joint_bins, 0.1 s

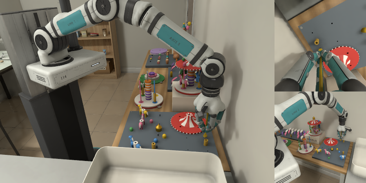R joints -13 62 61 0 56 -117, 735 152 54, 0 0 -100, -64 77 0, 0, tips 0 -7 147, 8 -2 149, 5 8 147, -6 6 147, -7 -3 148. Torso joints 722. Base. Camera 908 -453 533, -56 69 -46, 79 61 -7

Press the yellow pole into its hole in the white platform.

127 121 134 128 129 127 14 128 128 128 128 128 128 128 128 128 128 128 128 128 128 128 128 128 128 128
